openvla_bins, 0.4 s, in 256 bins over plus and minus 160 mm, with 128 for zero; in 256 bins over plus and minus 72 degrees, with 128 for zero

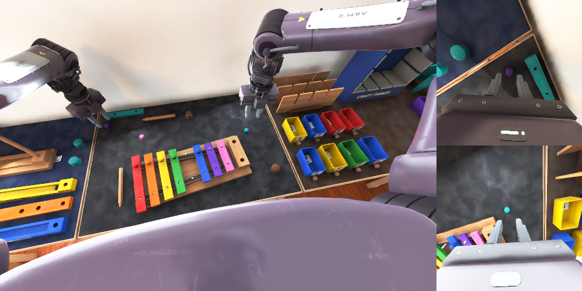R 125 -114 625, 0 49 87, 100 -8 5, 30. L -468 -100 695, 1 50 86, 43 -78 45, 33. Base. Camera 1363, 0 -49 -87

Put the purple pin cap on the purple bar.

128 128 128 128 128 128 69 125 128 130 129 127 127 76 128 128 128
